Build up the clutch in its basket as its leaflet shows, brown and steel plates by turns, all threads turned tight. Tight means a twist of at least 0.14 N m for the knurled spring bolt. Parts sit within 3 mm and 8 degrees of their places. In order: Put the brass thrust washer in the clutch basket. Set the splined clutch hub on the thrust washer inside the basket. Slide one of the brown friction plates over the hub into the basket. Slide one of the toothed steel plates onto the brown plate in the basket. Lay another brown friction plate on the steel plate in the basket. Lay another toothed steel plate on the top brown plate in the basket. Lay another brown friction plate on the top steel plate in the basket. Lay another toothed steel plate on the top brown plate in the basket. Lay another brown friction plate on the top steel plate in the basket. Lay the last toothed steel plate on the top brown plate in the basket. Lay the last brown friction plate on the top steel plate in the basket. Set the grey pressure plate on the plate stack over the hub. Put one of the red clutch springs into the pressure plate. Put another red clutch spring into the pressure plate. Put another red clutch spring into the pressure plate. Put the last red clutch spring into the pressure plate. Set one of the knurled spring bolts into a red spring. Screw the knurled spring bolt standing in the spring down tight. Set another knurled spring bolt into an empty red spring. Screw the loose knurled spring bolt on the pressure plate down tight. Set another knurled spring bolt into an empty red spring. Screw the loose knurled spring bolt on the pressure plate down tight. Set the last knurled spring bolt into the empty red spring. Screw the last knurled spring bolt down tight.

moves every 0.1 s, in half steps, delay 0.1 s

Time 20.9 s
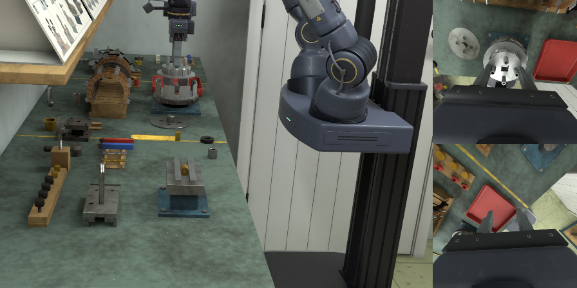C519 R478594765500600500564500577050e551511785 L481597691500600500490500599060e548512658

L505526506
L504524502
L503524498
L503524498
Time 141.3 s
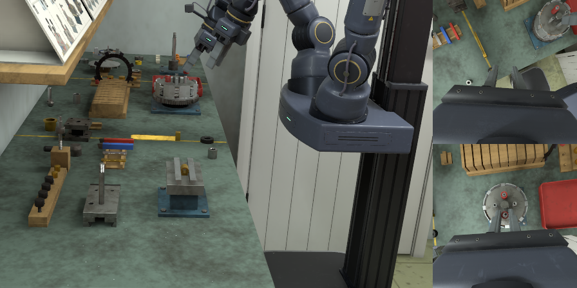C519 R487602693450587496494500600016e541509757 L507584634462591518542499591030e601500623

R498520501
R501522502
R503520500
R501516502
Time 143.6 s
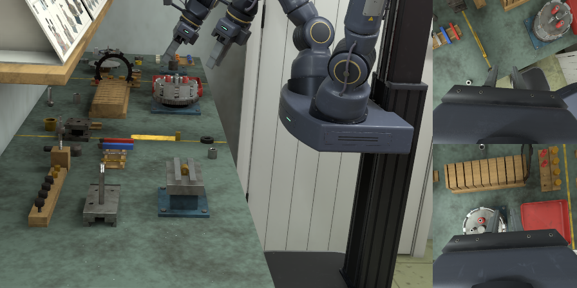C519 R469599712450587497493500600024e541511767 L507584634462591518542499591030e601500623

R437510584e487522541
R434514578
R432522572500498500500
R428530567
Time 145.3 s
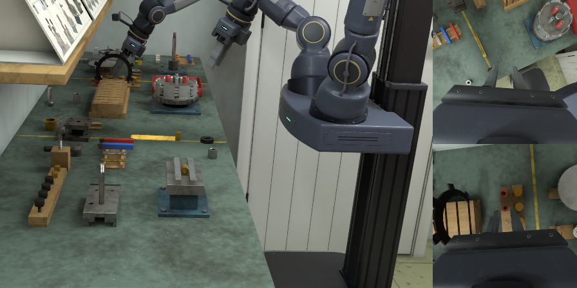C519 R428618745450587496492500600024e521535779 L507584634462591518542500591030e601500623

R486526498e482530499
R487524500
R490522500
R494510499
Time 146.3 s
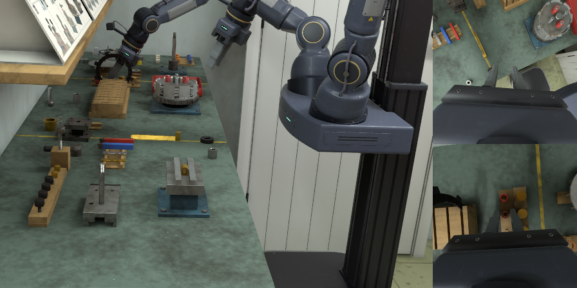C519 R424626745450586495491500600024e517542779 L507584634462591518542500591030e601500623

hold
hold
hold
R500496500
R502476499
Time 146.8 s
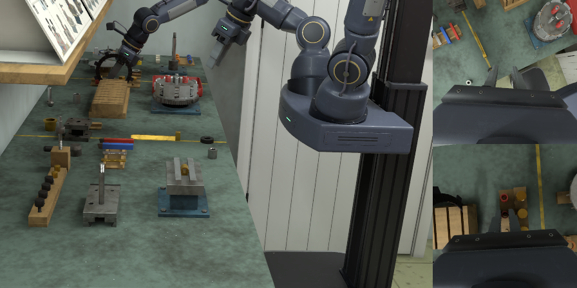C519 R424626745450586495491500600016e517542779 L507584634462591518542500591030e601500623

R509454495500496500500
R529430485500486500500
R551420474500476500500
R562414466500470500500
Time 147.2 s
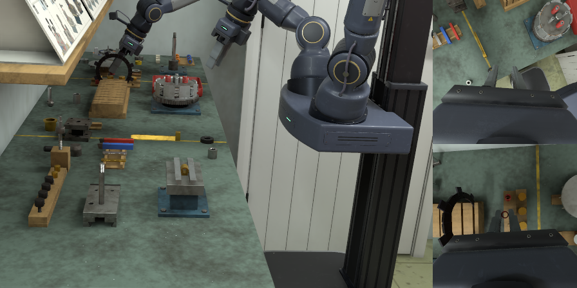C519 R428615742450586492484500599016e521537780 L507584634462591518542499591030e601500623

R567416459500466500500
R570422449500460500500e542468530
R571434441500454500500
R568452435500448500500
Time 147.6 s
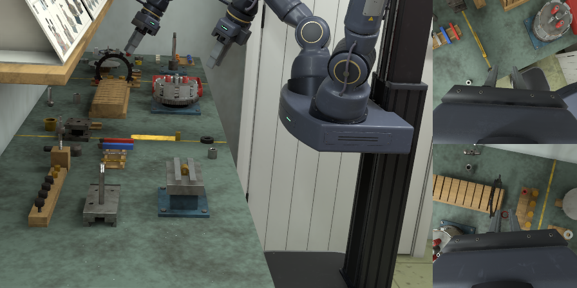C519 R442598733454586479458500591016e531527786 L507584634462591518542499591030e601500623

R566466429499446498500
R561482426499444498500
R558494423500444500500
R557502424500446500500
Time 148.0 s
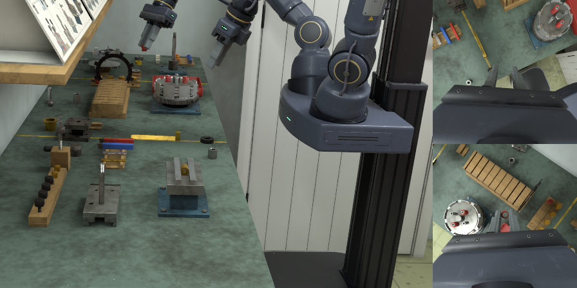C519 R456592717466586462425500566016e534526790 L507584634462591518542499591030e601500623

R557506424500446500500e468536498
R558510425500444500500
R561516426500444500500
R567524426500446500500
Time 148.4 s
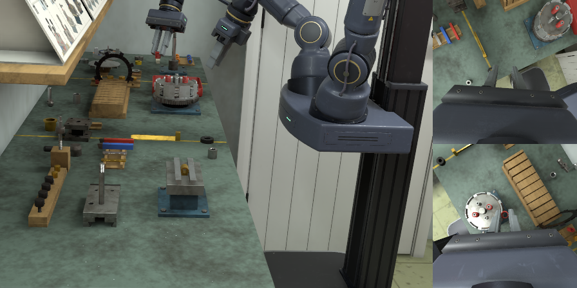C519 R468594701484586452405500531016e528533789 L507584634462591518542500591030e601500623

R569532432500450500500
R557530447500460500500
R542524463499472498500
R522510483499486498500
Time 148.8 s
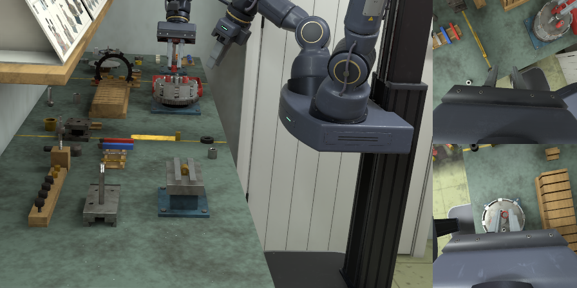C519 R481600688501587450400500497016e521539784 L507584634462591518542500591030e601500623

hold
R503498500
hold
R500500500
R500508500501500502500
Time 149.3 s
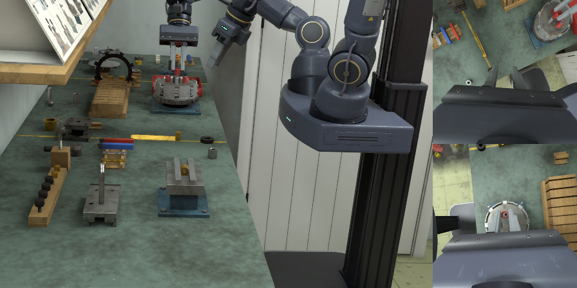C519 R482601686504586450400500494016e519541783 L507584634462591518542500591030e601500623

R500518500
R502522499
R500522500
R501520502
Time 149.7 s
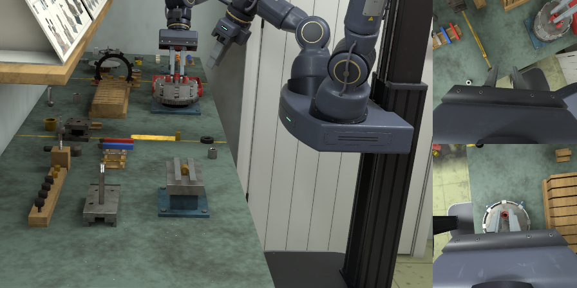C519 R482605686503587450400500493016e519542783 L507584634462591518542500591030e601500623

R501516502
R503508500
hold
hold
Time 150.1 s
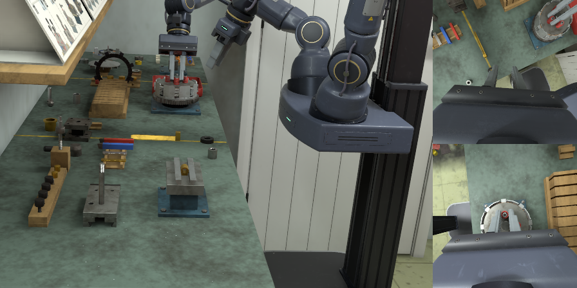C519 R482608686503587450400500493016e518543783 L507584634462591518542500591030e601500623

hold
R501498502500500500510
R501498502500500500508
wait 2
R501488502
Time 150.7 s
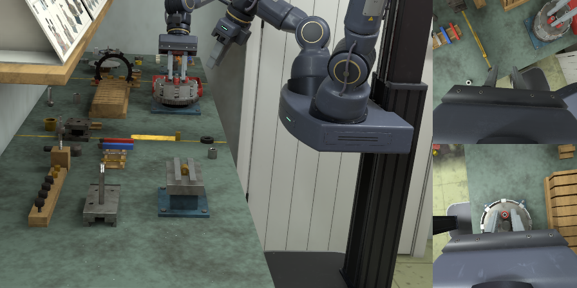C519 R482608686503587450400500494026e518543783 L507584634462591518542500591030e601500623

R500468503500502500500e504492502
R484458515500514500500e513482507
R458464537500534500500e522474515
R444474555500548500500e529468520
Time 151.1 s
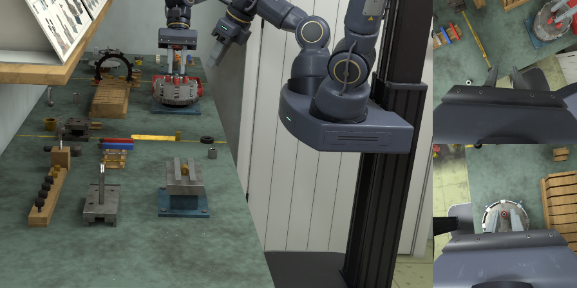C519 R480603687501587450400500498024e519541783 L507584634462591518542499591030e601500623

R445480562500552500500e532466521
R453484566500552500500
R461488567501552502500
R464490570501552502500
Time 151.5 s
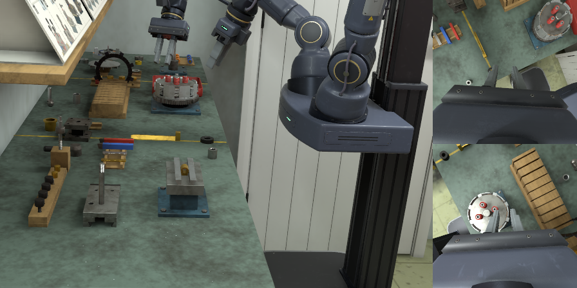C519 R469598700483587453406500534024e526534788 L507584634462591518542499591030e601500623

R468492572500552500500
R471496572500552500500
R469496573500552500500
R463502573500550500500e517482496
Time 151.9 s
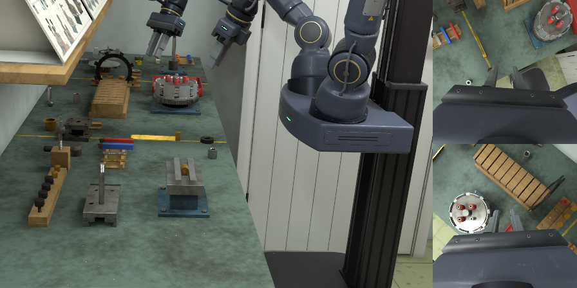C519 R461597716466587464427500568024e535525789 L507584634462591518542500591030e601500623

R453512573501550502500e503492490
R441524567501548502500
R429532559500544500500
R420542551500538500500
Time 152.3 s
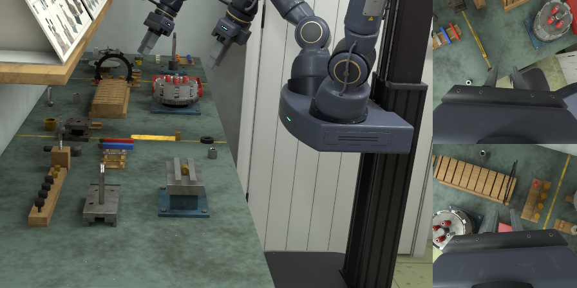C519 R450600731455587479457500590024e536522787 L507584634462591518542500591030e601500623

R416548539501530502500
R415550532501524502500
R416552529500522500500
R429544523500518500500
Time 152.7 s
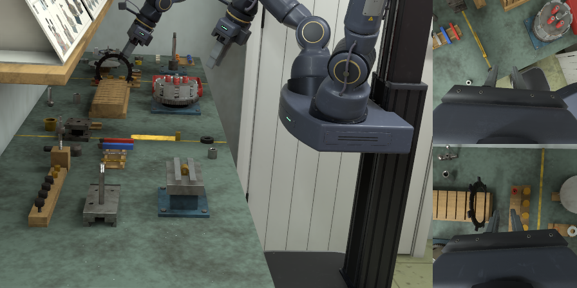C519 R432610740451587490480500598024e525531781 L507584634462591518542500591030e601500623

R448532516501514502500
R471518508501508502500
R488508504
hold
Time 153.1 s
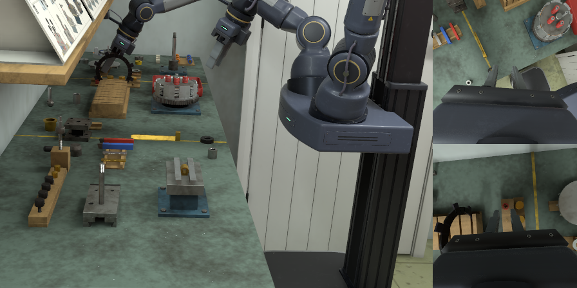C519 R420618744451587496491499600024e517541776 L507584634462591518542500591030e601500623

hold
R496508498498500501500e493516503
R488518497
R486526498
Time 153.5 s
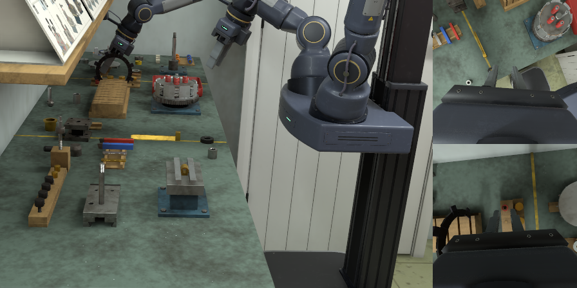C519 R419619744450587496491500600024e516542776 L507584634462591518542500591030e601500623

R485526497
R486522498
R492520499
R496510501
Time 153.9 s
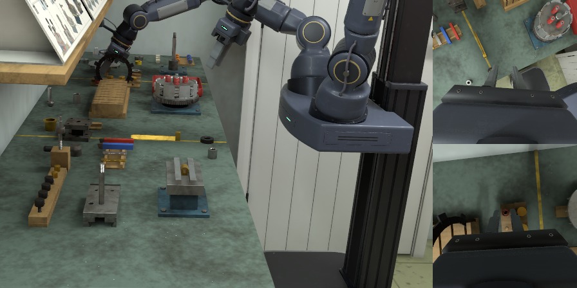C519 R415625744450587496491500600024e513548775 L507584634462591518542500591030e601500623

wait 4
R503498500500500500476
hold
hold
hold
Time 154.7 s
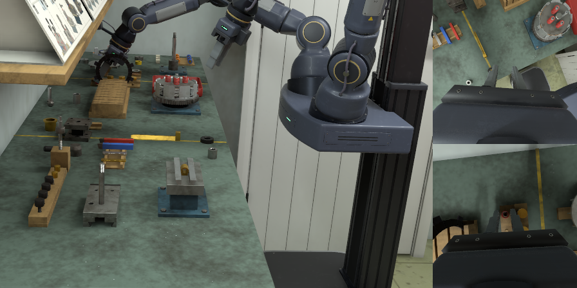C519 R414626744450587496491500600024e512549775 L507584634462591518542500591030e601500623

hold
hold
R502494499
R503478500
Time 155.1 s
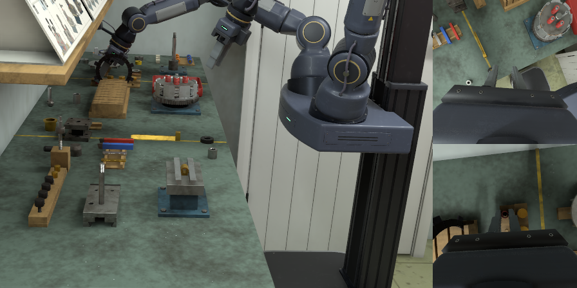C519 R414626744450587496491500600016e512549775 L507584634462591518542500591030e601500623

R508458501498496501500
R533442499500484500500
R558434499500472500500
R576430498500462500500
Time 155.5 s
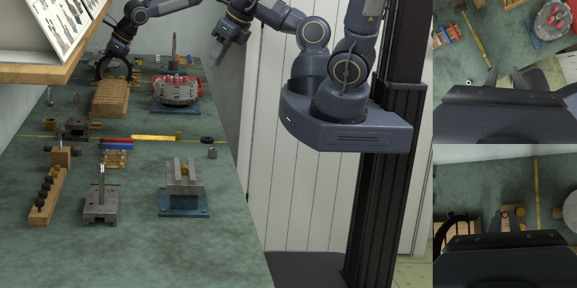C519 R417619744450586493486500599016e515544777 L507584634462591518542499591030e601500623

R583434492500456500500e557458565
R584446477500452500500e549474555
R580458459499450498500
R576470444499448498500
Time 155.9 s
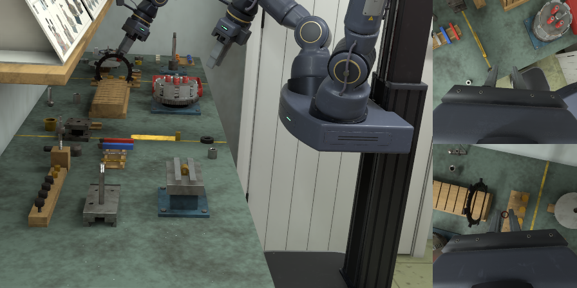C519 R434605742454586478457499590016e528534790 L507584634462591518542499591030e601500623

R573476434500446500500
R567484431500448500500
R565488425499448498500
R567492424499448498500
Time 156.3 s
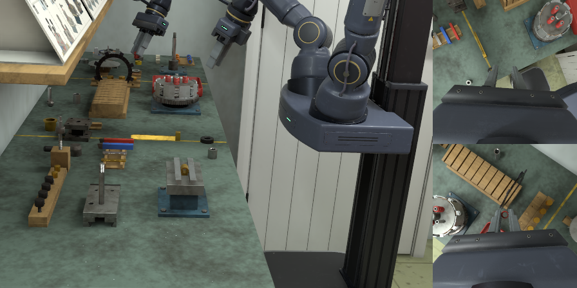C519 R449600729466586463426499567016e532533795 L507584634462591518542500591030e601500623

R567494426500448500500e482522499
R568496428500448500500e478524497
R569500429500448500500e475524492
R574506436500450500500
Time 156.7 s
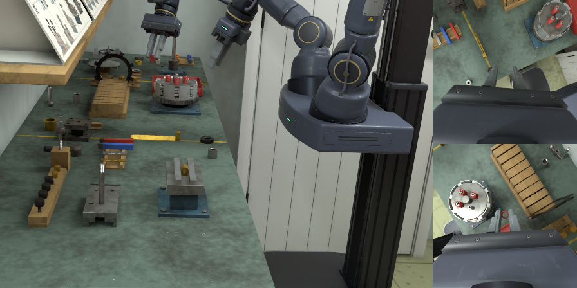C519 R463599713483586453406500533016e529536795 L507584634462591518542500591030e601500623

R577510443500452500500
R565510456499462498500
R547508470499472498500
R524504486500486500500
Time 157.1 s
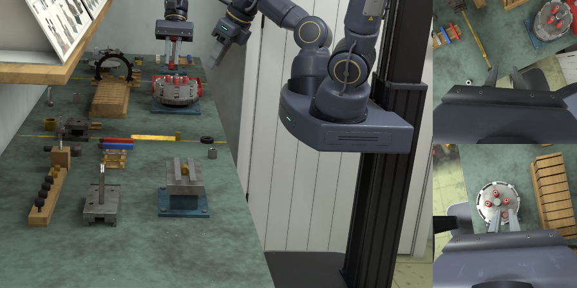C519 R477600701499586450400500502016e525540792 L507584634462591518542499591030e601499623

hold
hold
R501498502
R501500502
R501508502502500499500
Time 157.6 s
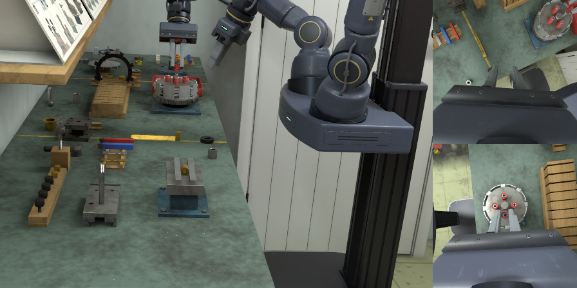C519 R481601698503586450400500493016e524541792 L507584634462591518542500591030e601499623

R501516502
R501520502503500500500
R503520500
R503520500
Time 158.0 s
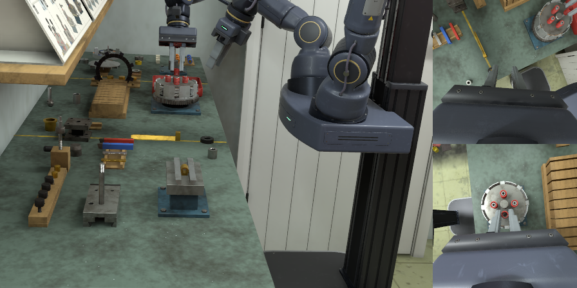C519 R481605699504587451400501493016e523542791 L507584634462591518542500591030e601500623

R503518500
R501508502
hold
hold
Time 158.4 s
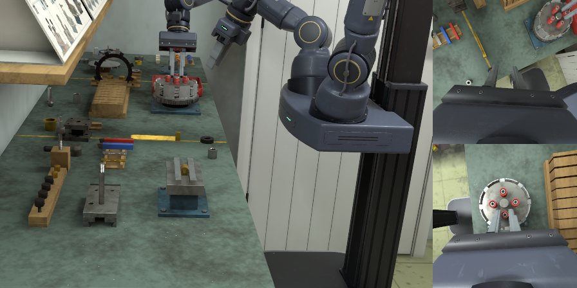C519 R481608699504587451400501493016e522543791 L507584634462591518542500591030e601500623

hold
R502498499500500500510
R502498499500500500508
hold
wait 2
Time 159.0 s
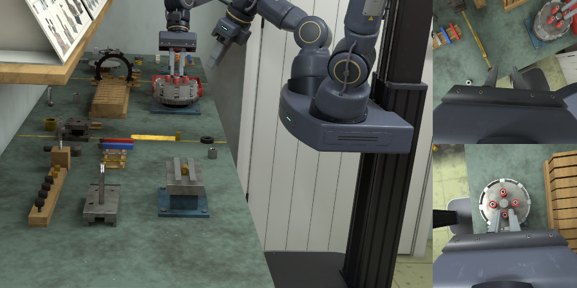C519 R481608699504587451400501493016e522543791 L507584634462591518542500591030e601499623

hold
R500488503
R499468506500504500500
R489462519498518501500e520480512
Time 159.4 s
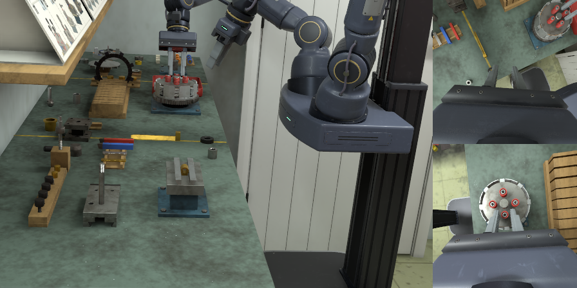C519 R481607699504587451400501493024e522543791 L507584634462591518542500591030e601500623

R476474540498536501500e532474523
R464490557500548500500e537470524
R460500562500554500500e538466518
R459506564500554500500e537468514
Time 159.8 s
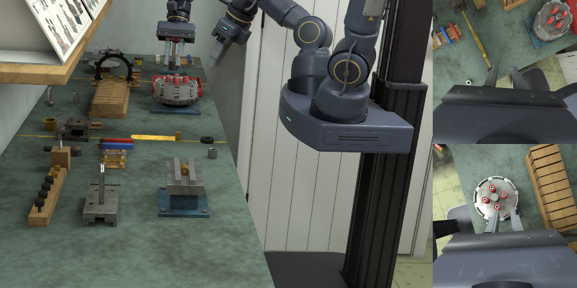C519 R476602706492587451401500517024e529537795 L507584634462591518542500591030e601500623

R458510567500554500500e532470508
R458512569500554500500e528470503
R459514571501554502500e524470498
R459516571501554502500
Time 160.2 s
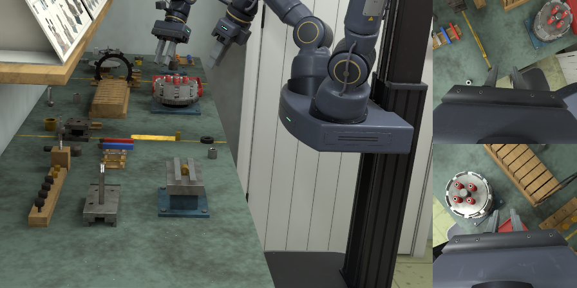C519 R466604721473587458416501555024e536530797 L507584634462591518542500591030e601500623

R458516572498554501500
R458516572498554501500
R459520574501554502500
R461522572501554502500
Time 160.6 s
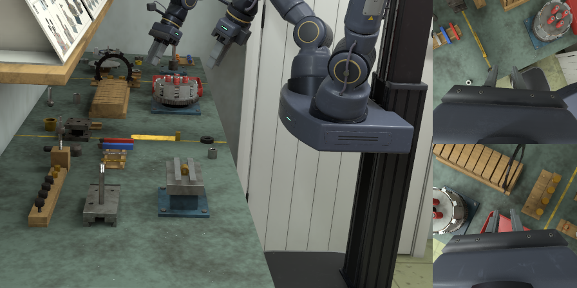C519 R457608736459587472445501583024e539525795 L507584634462591518542500591030e601499623

R461528572500552500500
R464528567500548500500
R472526555500538500500e482508484
R483514534501524502500e488508492
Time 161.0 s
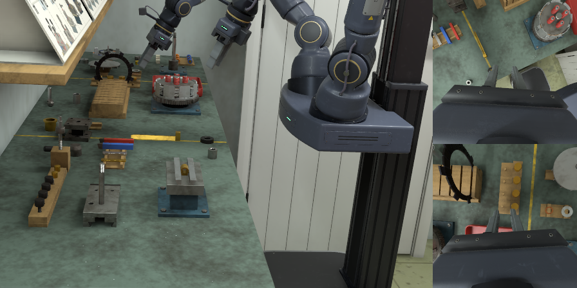C519 R448614752451587490480500598024e536523789 L507584634462591518542500591030e601499623

R495506517e495504497
hold
R502498499500500500500
R502498499
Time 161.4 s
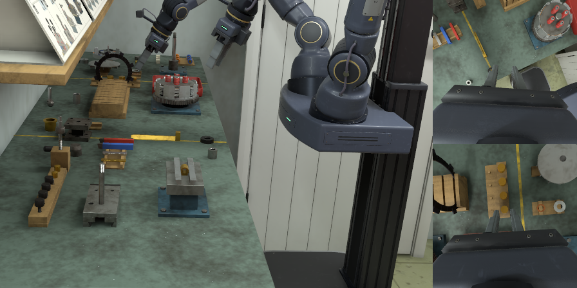C519 R446616756450586496491500600024e535524788 L507584634462591518542500591030e601500623

R499506498500500500506
R493516498
R489524496
R486526496
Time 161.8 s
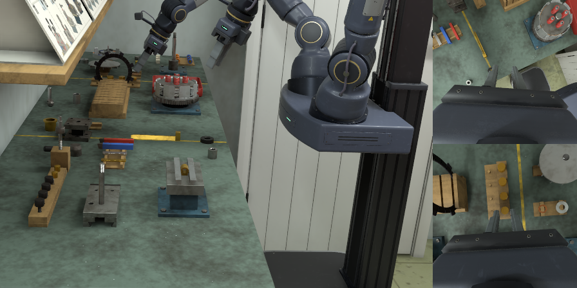C519 R444619756450587496491500600030e534525788 L507584634462591518542500591030e601500623

R488526497
R487522500
R492516499
hold
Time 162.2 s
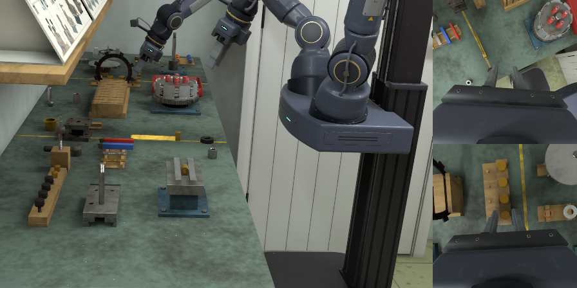C519 R442624756450587496491500600030e529529786 L507584634462591518542500591030e601500623

hold
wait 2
R503498500500500500470
hold
hold
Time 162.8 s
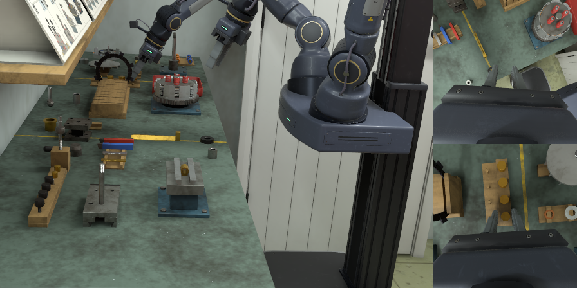C519 R441625755450587496491500600030e529530786 L507584634462591518542500591030e601500623

hold
hold
hold
R500496500
R500486500
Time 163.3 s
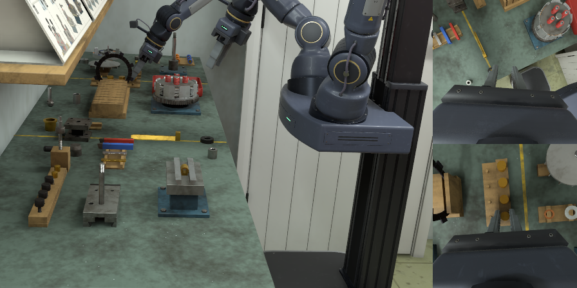C519 R441625756450587496491500600020e529530786 L507584634462591518542500591030e601500623

R503472498
R508458488500496500500
R516452472500488500500
R525446452500480500500
